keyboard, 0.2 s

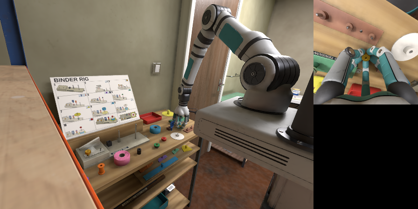R 192 437 894, 0 100 0, -98 0 -20, 21, tips 0 -17 148, 17 -6 147, 11 15 148, -11 16 148, -17 -6 147. Base. Camera 458, 2 31 95, 100 -7 0

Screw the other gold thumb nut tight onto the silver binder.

> r1 x15 thumb 0 5 -1 index -6 2 -1 middle -2 -4 -2 ring 4 -5 -2 little 1 0 -1
